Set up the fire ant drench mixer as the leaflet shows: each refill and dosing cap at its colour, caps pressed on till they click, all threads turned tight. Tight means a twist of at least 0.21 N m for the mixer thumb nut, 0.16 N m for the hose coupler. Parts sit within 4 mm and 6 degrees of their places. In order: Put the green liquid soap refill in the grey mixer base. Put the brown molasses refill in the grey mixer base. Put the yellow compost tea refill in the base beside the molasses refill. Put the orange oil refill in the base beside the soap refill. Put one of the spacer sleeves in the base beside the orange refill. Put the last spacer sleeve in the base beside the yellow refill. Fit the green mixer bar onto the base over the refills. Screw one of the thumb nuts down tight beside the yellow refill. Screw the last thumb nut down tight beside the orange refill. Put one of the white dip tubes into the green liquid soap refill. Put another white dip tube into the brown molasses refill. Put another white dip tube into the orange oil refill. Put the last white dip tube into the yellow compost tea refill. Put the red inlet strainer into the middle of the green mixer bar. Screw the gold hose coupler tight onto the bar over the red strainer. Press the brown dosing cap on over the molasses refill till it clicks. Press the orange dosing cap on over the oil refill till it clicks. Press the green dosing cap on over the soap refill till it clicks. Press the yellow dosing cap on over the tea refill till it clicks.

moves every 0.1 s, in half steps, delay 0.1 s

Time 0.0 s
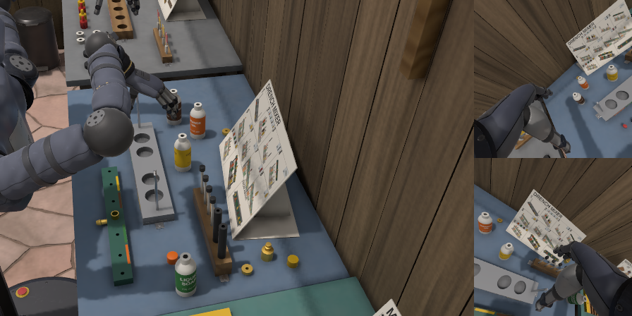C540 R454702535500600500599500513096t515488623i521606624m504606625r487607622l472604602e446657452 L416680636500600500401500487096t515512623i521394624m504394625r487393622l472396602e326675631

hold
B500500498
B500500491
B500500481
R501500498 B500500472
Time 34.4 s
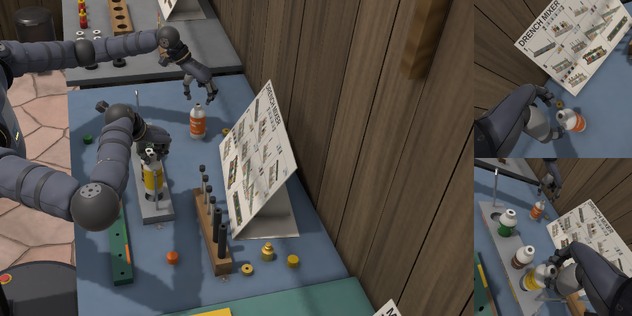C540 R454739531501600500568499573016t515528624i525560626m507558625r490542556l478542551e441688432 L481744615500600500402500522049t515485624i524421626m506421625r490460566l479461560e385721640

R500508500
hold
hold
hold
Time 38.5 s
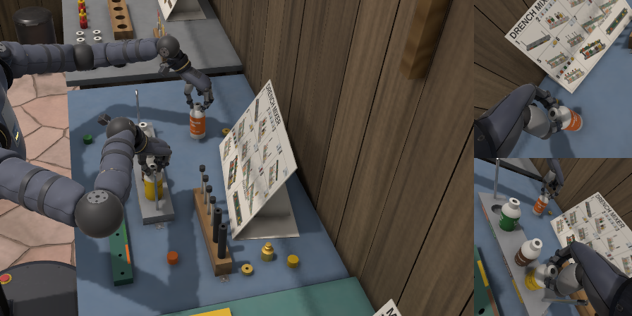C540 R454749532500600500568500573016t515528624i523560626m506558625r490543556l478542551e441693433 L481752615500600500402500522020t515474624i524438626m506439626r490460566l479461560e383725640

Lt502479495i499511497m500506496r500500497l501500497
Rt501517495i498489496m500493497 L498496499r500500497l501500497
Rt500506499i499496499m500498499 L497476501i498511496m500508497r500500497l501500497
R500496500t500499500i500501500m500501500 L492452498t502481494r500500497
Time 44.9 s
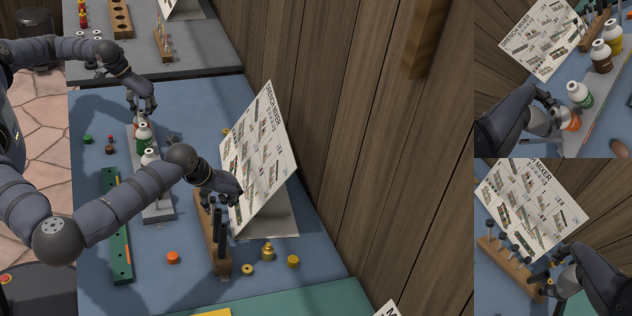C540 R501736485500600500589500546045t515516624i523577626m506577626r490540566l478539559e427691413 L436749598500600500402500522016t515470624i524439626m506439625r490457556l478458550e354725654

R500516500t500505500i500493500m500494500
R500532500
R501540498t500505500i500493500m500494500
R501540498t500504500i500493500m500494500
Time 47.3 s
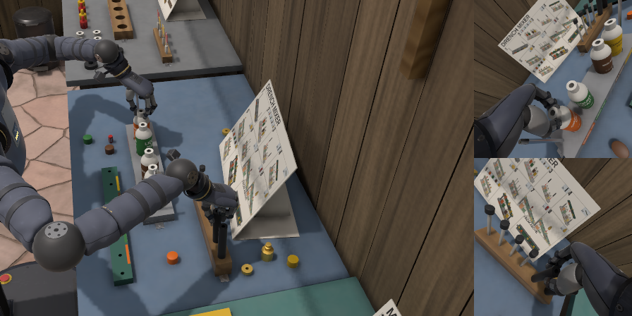C540 R501746485500600500589500546013t515529625i525557626m506556625r490540559l479539553e427695413 L436749598500600500402500522016t515470624i525439626m506439625r490457556l478458550e354725654

R498428503i497488496m500491496r500501498l500501499 L500498500t500502500i499498500m500498500
R496400507500498500500t502521494m499491496l500501499 Lt500502500i499497500m500497500
R488386521500496500500 L500486500t500503500i500497500m500495500
R478384538500492500500t503522493i497487495r500502499l500501499e514458520 L500468500t500506500i500490500m500492500r500501502l500501501
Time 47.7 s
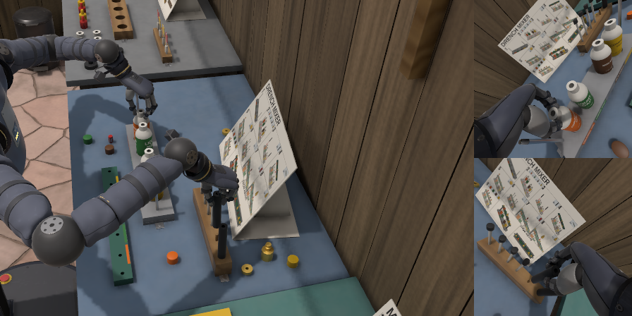C540 R501732486500600500589500546013t515529625i525557626m507556625r490541557l478541552e427691413 L436749598500600500402500522021t515473625i524436626m506438625r490457556l478458550e354725654

R469394558499488502500t503522493e521454531 L500442504t500508499i500491499m500492500r500503504l501502505
R460408576499486502500e525456537 L498416515t500507499i499494499r500501505l500502504
R453424588500484500500 L495406536500504500500t500501500i500499499r500501503l501501506
R448438597500480500500 L491410559500506500500t500498500r500499504
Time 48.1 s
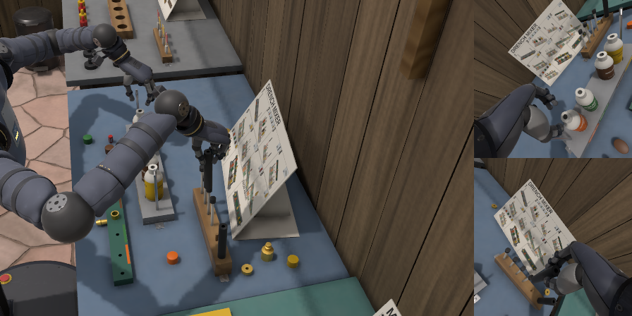C540 R493707500500600500584500554012t515529625i525557626m506556625r490543556l478542551e431682419 L436734601500600500403500523038t515481624i524427626m506429625r490459560l478460555e357721654

R444452604500480500500 L488424581500508500500t500497500i500501500l501501504
R441462609500480500500 L485438598500508500500t500498500r500500503l500500502
R440474611500478500500 L483456606499510502500
R440480611500478500500e525470572 L482470610500510500500r500500502l500500501
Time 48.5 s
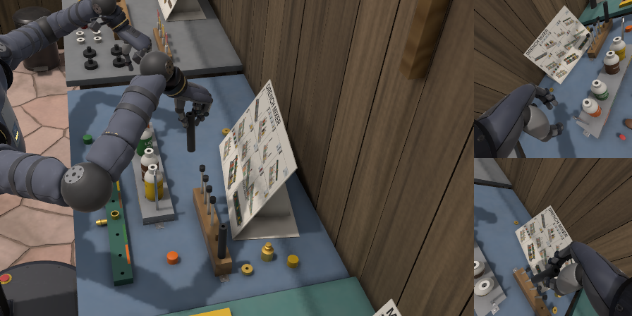C540 R480697524500600500574500567012t515529625i525557626m506556625r490543556l478542551e438674432 L433718620500600500404500528035t515479624i524428625m506428625r490459564l479461559e351712658

R443486610502478501500e521470575 L483482608500510500500r500501501
R440492611502478501500 L485494602500510500500r500501501
R440498611500478500500 L487506590500508500500r500501501
R442504612500478500500 L490512573502506501500
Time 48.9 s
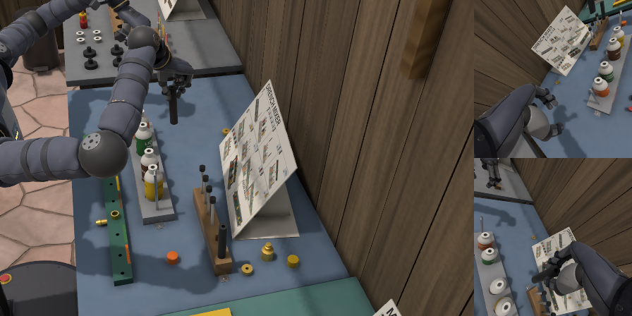C540 R466694548500600500562500579012t515529625i525557626m506556625r490543556l478542551e443668449 L429715643500600499407501536035t515478624i524428626m506428625r490460565l479461560e341708660

R442506612502478501500 L493518552502504501500
R441510609502478501500 L495520532
R439512608501478498500i496486495 L495514516
R440516611501478498500 L498506503
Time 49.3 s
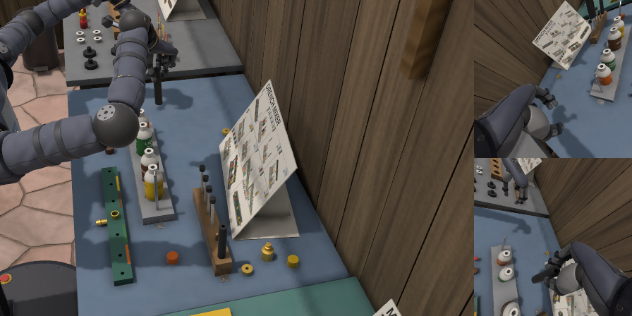C540 R453696573500600499547501588012t515529625i525557626m506556625r490543556l478542551e446667471 L428719653500600500408500538035t515478624i524428626m506428625r490460566l479461560e337708660

R441520609502480501500e486500600
R442524608502480501500 L501500498500502500500
R446526601501480498500
R452530587501482498500e470500580
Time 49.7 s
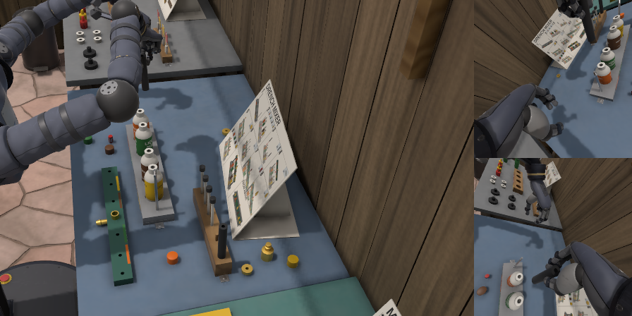C540 R440701598500600499532501595012t515529625i524557627m506555625r490543556l478542551e442667493 L428720653500600500408500539035t515478624i524428626m506428625r490460566l479461560e337708660

R462530570502486501500e472496560
R473526551502490501500
R485526530503494499500
R496526511
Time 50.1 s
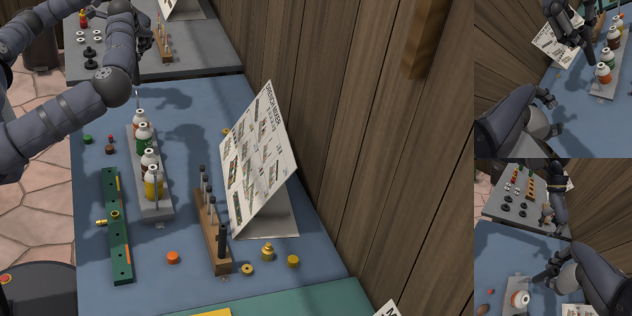C540 R432707612500600499523501597012t515529625i524557627m506555625r490543556l478542551e436668509 L427720653500600500408500539035t515478624i524428626m506428625r490460566l479461560e337708660

R502518501
R501510498
R498506499
hold
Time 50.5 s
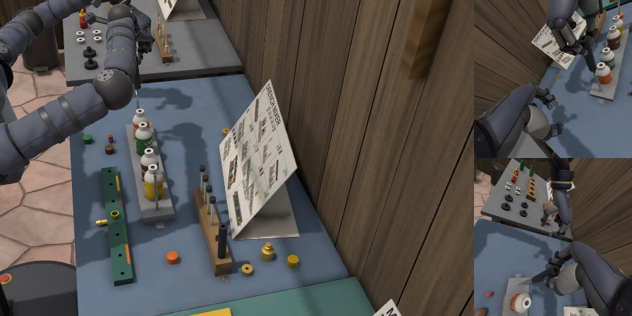C540 R432711613500600500522500597012t515529625i524557627m506555625r490543556l478542551e437670510 L428720653500600500408500539035t515478624i524428626m506428625r490460566l479461560e337708660

hold
L500500500
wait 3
R501502498501500505500i497485494
R503506499502500508500
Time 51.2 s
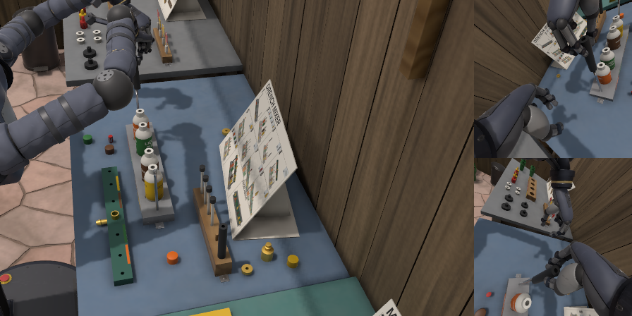C540 R431711613500600500522500597012t515529625i524557627m506555625r490543556l478542551e437670510 L428720653500600500408500539035t515478624i524428626m506428625r490460566l479461560e337708660

R503510499501500505500
R500510500
R500510500
R498510499
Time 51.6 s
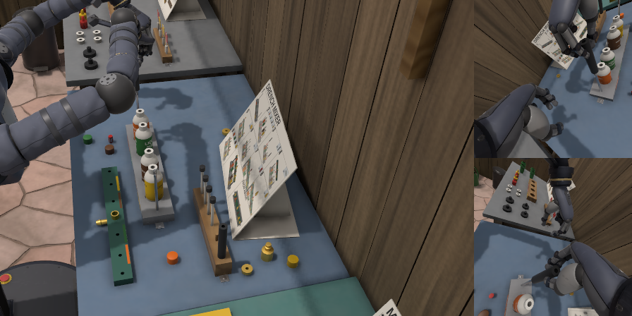C540 R432713613496600501522500597012t515529625i525556626m506556625r490543556l478542551e438673509 L428720653500600500408500539035t515478624i524428626m506428625r490460566l479461560e337708660

R500512500
R500512500
R500510500
R499510502
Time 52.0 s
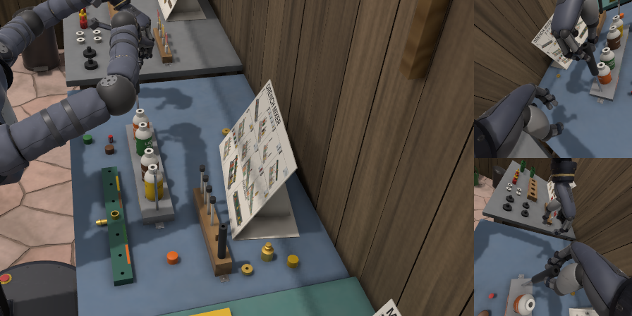C540 R432715613496600501522500597012t515529625i526556626m506556625r490543556l478542551e438674509 L428720653500600500408500539035t515478624i524428626m506428625r490460566l479461560e337708660

R499510502
R499510502
R499510502
R500508500
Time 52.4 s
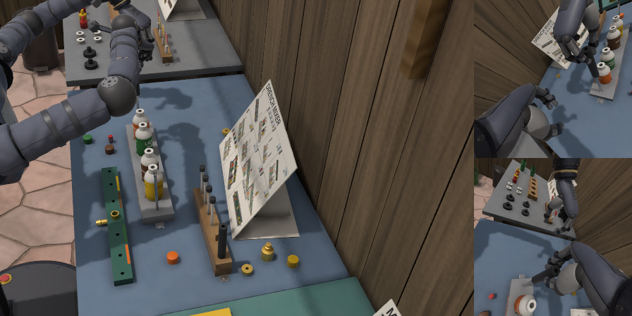C540 R431718614496600501522500597012t515529625i526556626m506556625r490543556l478542551e438675510 L428720653500600500408500539035t515478624i524428626m506428625r490460566l479461560e337708660

Ri495485493m500492496
hold
hold
R499522497t503516495i497488495m500495498
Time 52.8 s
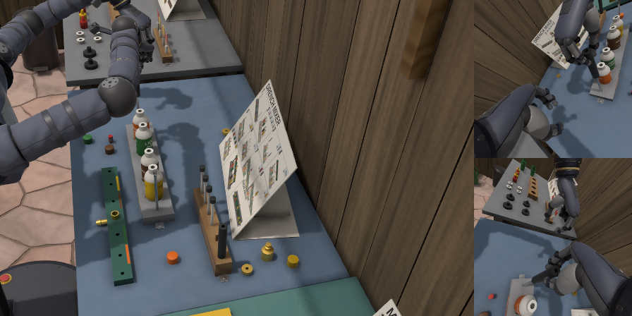C540 R431719614496600501522500597012t515529625i524556626m506556626r490543556l478542551e438675510 L428720653500600500408500539035t515478624i524428626m506428625r490460566l479461560e337708660

R500546496
R503564495
R502572497
R499576497e510554499
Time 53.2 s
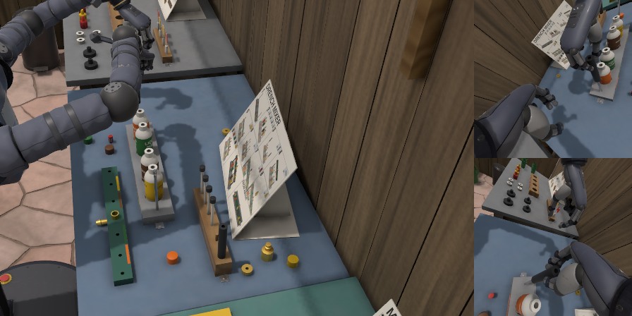C540 R432728613496600501522500597012t516529625i525556626m506556626r490543556l478542551e440680509 L428720653500600500408500539035t515478624i524428626m506428625r490460566l479461560e337708660

R498576499t501518495e508564502
R501570498t501519494i496486494m500493497
R501558498t501521494i496485494e503544499
R499542497t501519494i496486494e503542499
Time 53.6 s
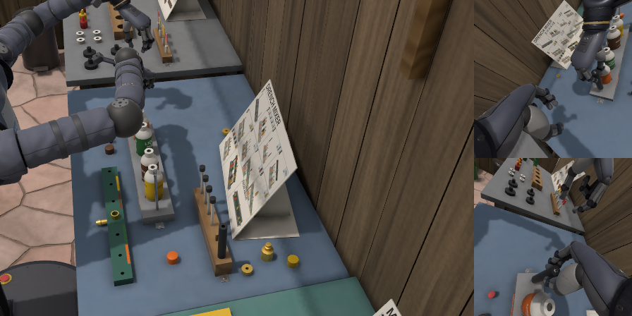C540 R432745613496600501522500597012t516529625i525557626m506556626r490543556l478542551e441691509 L428720654500600500408500539035t515478624i524428626m506428625r490460566l479461560e337708660

R501528498t501521494i496485494e501534498 Le503504499
R501514498t501519494i496486494 Le497494501
Rt501517495i497487495m499494497
Rt501519494i496486494m499493497
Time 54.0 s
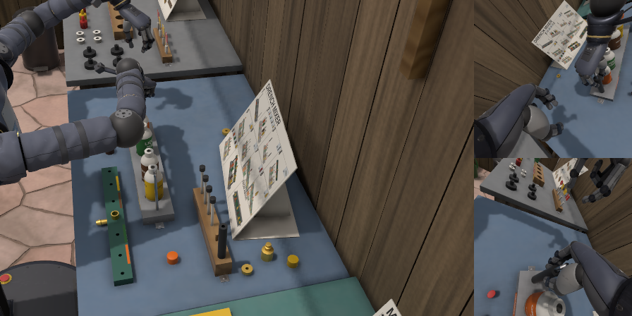C540 R432751613496600501522500597012t516529625i524557626m507556626r490543556l478542551e441698509 L428720654500600500408500539035t515478624i524428626m506428625r490460566l479461560e337708660

Rt501521494i496485494
Rt500513496i497489496m500495498
R501498498t500504499i500496499m500499499
R501496498t500499500i501500500m500501500
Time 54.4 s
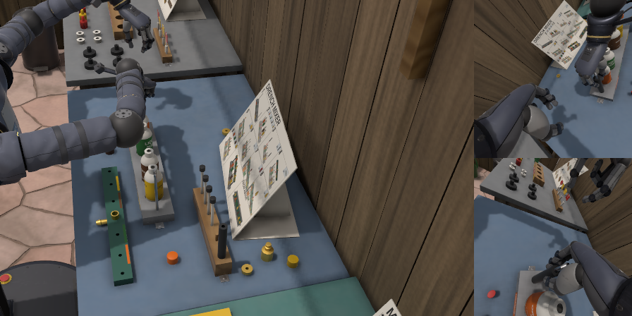C540 R432751613496600501522500597012t517529625i524558626m506556626r490543556l478542551e441698509 L428720654500600500408500539035t515478624i524428626m506428625r490460566l479461560e337707660

Rt500498500i501502500m500502500
R501492498t500497500i500503500m500503500
R500472500t500496500i500504500m500504500
R500448500t499490500i500514499m500515500r500498504l500498504
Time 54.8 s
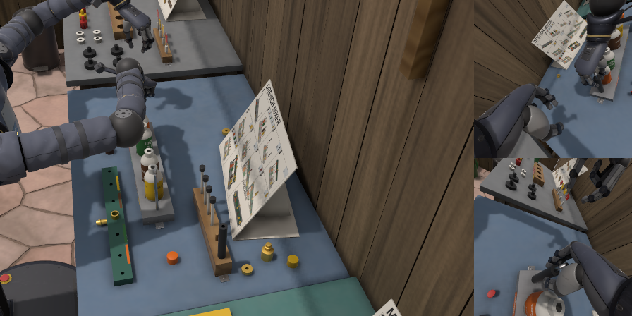C540 R432751613496600501522500597017t517527625i525560627m506558626r490543556l478542551e441698509 L428720653500600500408500539035t515478624i524428626m506428625r490460566l479461560e337707660

R503416495t499488500i499515499m500518500r500499504l500499503
R511394488500502500500t499493500i499513499r500498507l501498506
R528386475500506500500l501499503e504434477
R545392459500512500500i500502500r499500504l500500502e505422459
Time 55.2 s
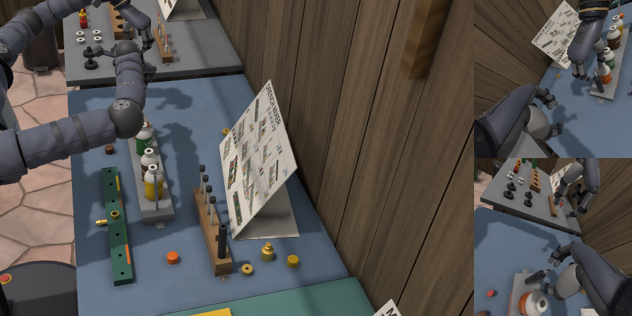C540 R433733612496600502523499597044t515516625i524575626m506575626r490541560l478540554e442688508 L428720654500600500408500539035t515478624i524428626m506428625r490460566l479461560e337707660

R558402444500514500500r500500502l500500502e508430447
R565414431500516500500r500500502e512452440
R570428423500518500500t500501500
R573438418499520502500r500500501l500500502
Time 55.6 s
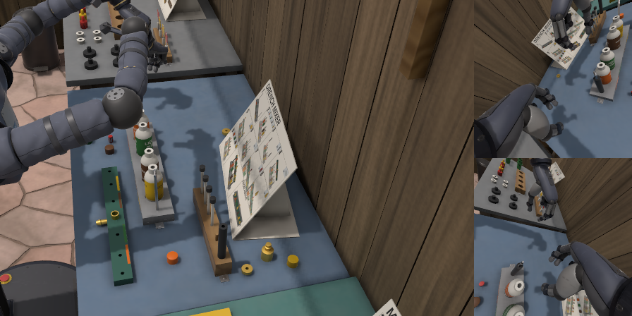C540 R445711600497600502533499594046t515516625i524577626m506577626r490541565l478539558e444674496 L428720653500600500408500539035t515478624i524428626m506428625r490460566l479461560e337707660

R573448410497522501500
R573456406498522499500l501500501e508490426
R572464401499522497500e507498421
R569472397498524499500
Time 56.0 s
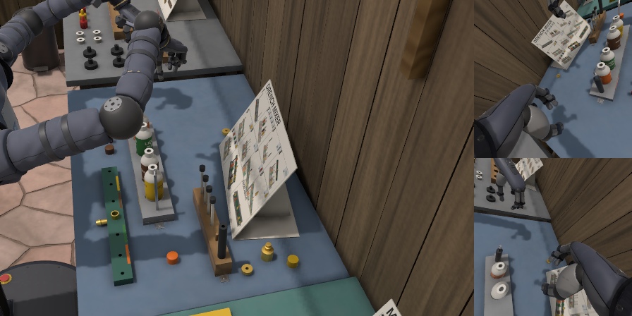C540 R462699581497600502548499588045t515517625i524577626m506577626r490541566l478539560e446670480 L428720654500600500408500539035t515478624i524428626m506428625r490460566l479461560e337707660

R567478393498524499500
R563484391498524499500
R562488390498524499500
R558494388498524499500
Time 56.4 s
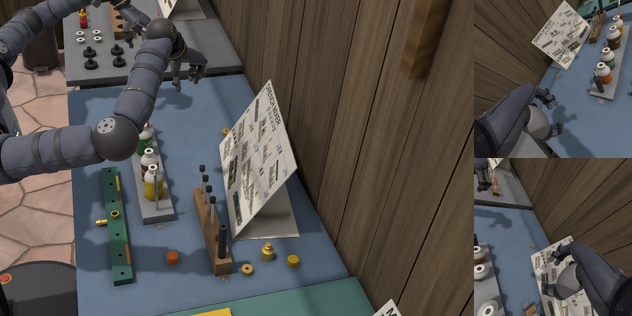C540 R477694557499600502564499577045t515517625i524577626m506577626r490541566l479539559e446670462 L428720653500600500408500539035t515478624i524428626m506428625r490460566l479461560e337707660

R556500384497524501500
R549506383497524501500
R545514383498524499500
R543520382498524499500e473516427
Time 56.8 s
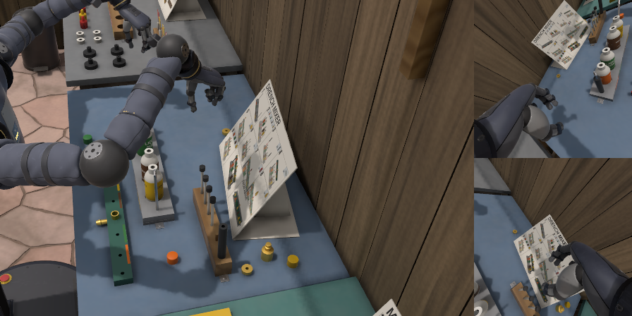C540 R489694532499600501577500564045t515517625i524577626m506577626r490541566l479539559e443673444 L428720653500600500408500539035t515478624i524428626m506428625r490460566l479461560e337707660

R541526382498522499500e469518429
R535532384500522500500e469524434
R530542385500522500500e465528433
R527550386498522499500
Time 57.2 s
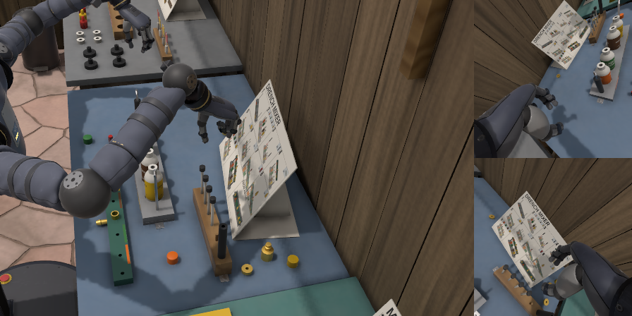C540 R498699509500600501586499551045t515517625i524577626m506577626r490541566l479539559e437677428 L428720653500600500408500539035t515478624i524428626m506428625r490460566l479461560e337707660

R521562392497520501500
R515574402497518501500
R510584418498514499500
R506588439500510500500
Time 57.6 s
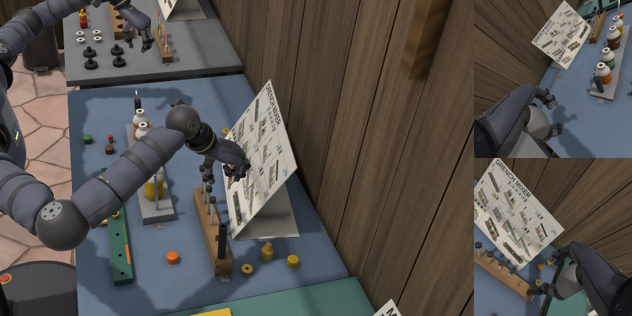C540 R504714481500600500594500535045t515517625i524577626m506577626r490541566l479539559e428685415 L428720653500600500408500539035t515478624i524428626m506428625r490460566l479461560e337707660

R502582464500508500500
R500568484
R500548496
R500530500
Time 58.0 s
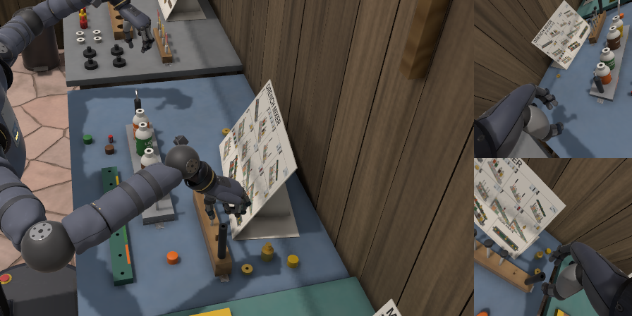C540 R504731472500600500595500530045t515517625i524577626m506577626r490541566l479539559e423691409 L428720653500600500408500539035t515478624i524428626m506428625r490460566l479461560e337707660

R500514500
hold
hold
hold
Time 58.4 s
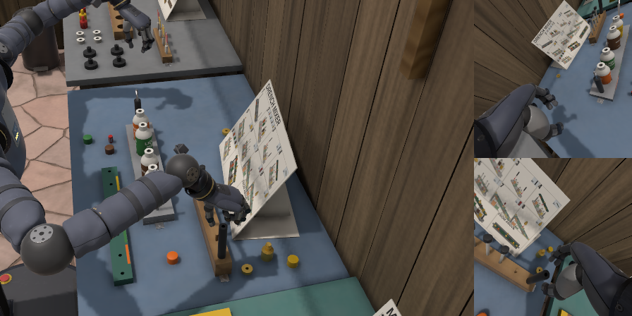C540 R505736472500600500595500530045t515517625i524577626m506577626r490541566l479539559e423693409 L428720653500600500408500539035t515478624i524428626m506428625r490460566l479461560e337707660

R500516500t500506500i500494500m500494500
R500534500
R498542499i500494500m500494500
R498540499t500505500i500494500m500494500
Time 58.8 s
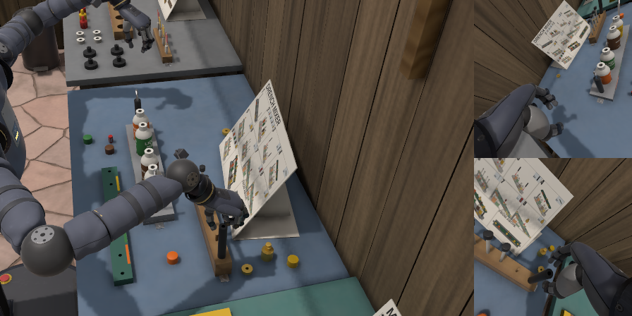C540 R505740472500600500595500530035t515522625i524572626m506572626r490541566l479539559e423694409 L428720653500600500408500539035t515478624i524428626m506428625r490460566l479461560e337707660

R500530500t499505500i500494500m500494500
R500520500t499505500i500494500m500494500e499500502
R500510500t500506500i499494500m500494500e498496499
Rt500506500i500494500m500494500
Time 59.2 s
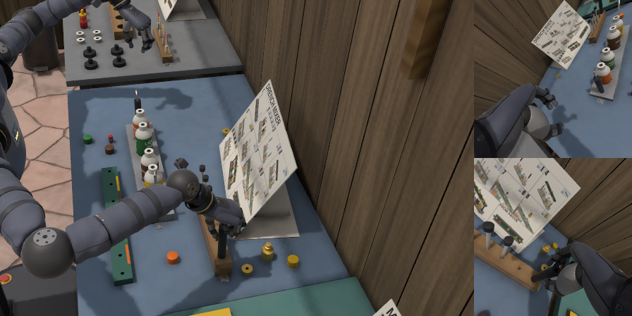C540 R504747472500600500595500530023t515527625i524565626m506565626r490541566l479539559e423695409 L428720653500600500408500539035t515478624i524428626m506428625r490460566l479461560e337707660

Rt500506500i500494500m500494500
Rt500501499i500498499m500494499
Rt500504499i499497499m500498499
Rt501512496i499495498m500496497r500500499l500500499
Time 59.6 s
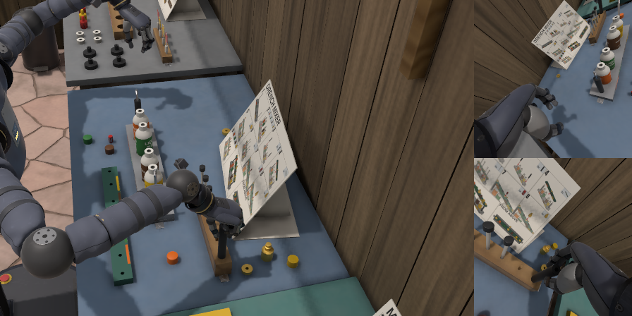C540 R504747472500600500595500530016t515529625i524561626m506559626r490541566l479539559e423695409 L428720653500600500408500539035t515478624i524428626m506428625r490460566l479461560e337707660

Rt502520494i499492498m500494497r500500497l500500497
Rt502523492i498489496m500491495
R500496500m500491496r500500497l501500497 L503502499500498500500t500504500i500496500m500496500
R500476500t502520493i498488496r500500497l501501498 L517514491500490500500t500509500i500491500m500491500
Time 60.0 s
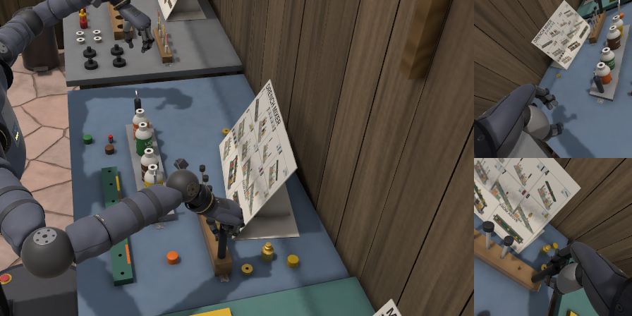C540 R504747472500600500595500530013t515532624i524561626m506559625r490541563l479539557e423695409 L428720653500600500408500539035t515478624i524428626m506428625r490460566l479461560e337707660

R497450501l501501498 L535528483500482500500
R491422508500498500500r500500497l500500498 L563536472500470500500
R482404519500496500500 L585538461500456500500
R462406538500492500500r500501497l500500498 L598538455501448498500
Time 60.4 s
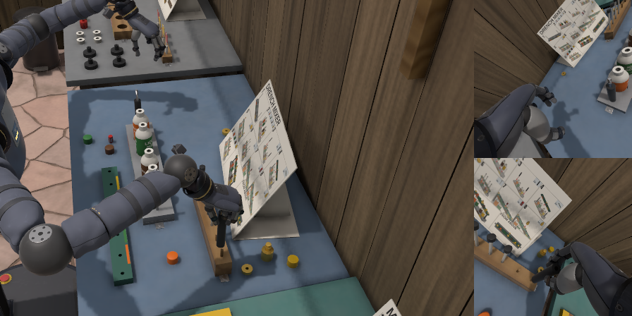C540 R503733473501600500595499531013t515532624i525560626m507559625r490540560l479540554e422693409 L438726649499600500402500521052t515487624i524420626m506420625r490460566l479461560e342710660

R443416555499488502500 L603538454501446498500
R431428567499484502500e509470512 L604540452501446498500
R425440574500482500500r499501498l500501499e509472512 L604540452503446499500
R420452578500482500500e513474517 L604542452503446499500
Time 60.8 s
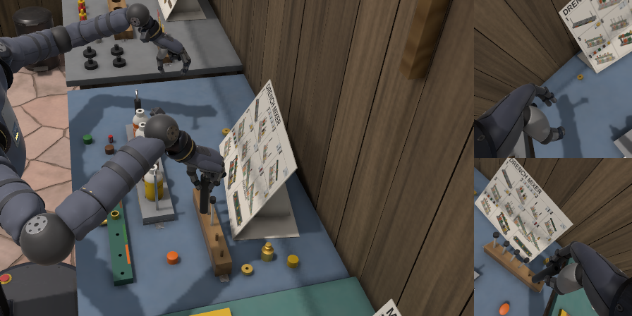C540 R490716486501600500592500540013t515532624i525560626m507559625r491541557l479540552e423687410 L461735639500600499402500481053t515487624i524420625m506419625r490460566l479461560e362717654

R417458579499482502500 L604544452501446498500
R417466579501482503500r500501499l500501499 L602548453501448498500
R420474578502482501500 L600552456503448499500
R427484571500484500500 L597558457503450499500
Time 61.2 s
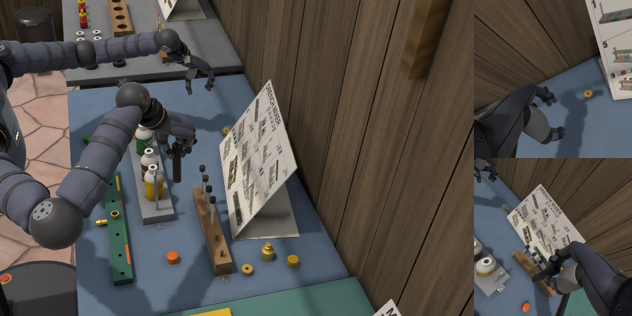C540 R474708501500600500586500551013t515532624i525560626m507559625r490542556l478541551e427681415 L481744630500600499415499448053t515487624i524420625m506419625r490460566l479461560e386721639

R437492561499486502500 L590564457501452498500
R452506546501490503500 L577570464501460498500
R468518532502494501500 L560572472503468499500
R482522515 L535568483503480499500
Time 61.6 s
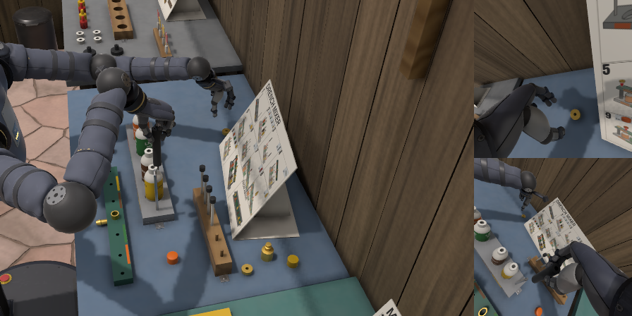C540 R459707515500600500580500560013t515532624i525560626m507559625r490543556l478542551e432678422 L502760620500600499440499420053t515487624i524420625m506419625r490460566l479461560e406720615

R494518503 L517558491501490498500
R499512502 L505544499
R499508502 L502528501501498498500
R500504500500498500500 L499514502
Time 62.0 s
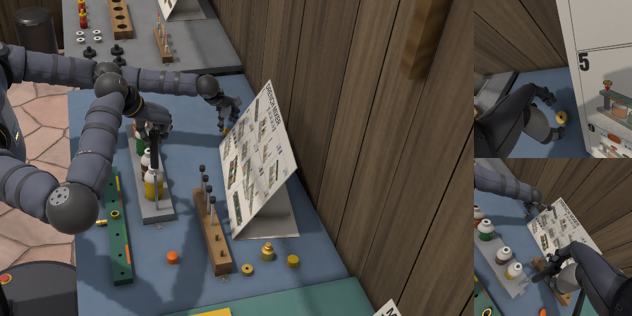C540 R458710516500600500580500560013t515532624i525560626m507559625r490543556l478542551e433679422 L506771618500600500446500416053t515487624i524420625m506419625r490460566l479461560e411719603

Re497494498 L500504500
hold
hold
hold
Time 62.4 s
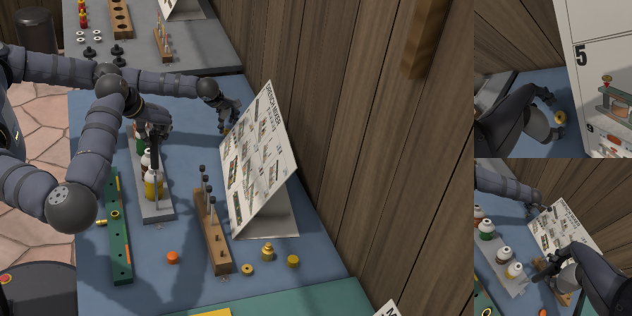C540 R458711516500600500579500561013t515532624i525560626m507559625r490543556l478542551e433679422 L506772618500600500446500416053t515487624i524420625m506419625r490460566l479461560e411720602

R497504498505500499500
R496508495510500499500
R499508495
R499510497t503520493i497488496
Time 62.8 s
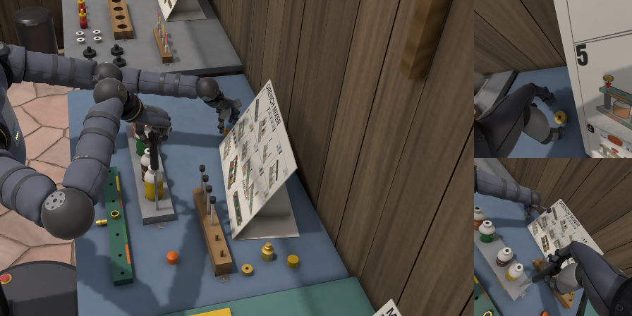C540 R457712516501600504579497561013t515532624i525560626m507559625r490543556l478542551e431680420 L506773619500600500446500416053t515487624i524420625m506419625r490460566l479461560e411720602

R499512502
R499512502
R500510500
R500510500
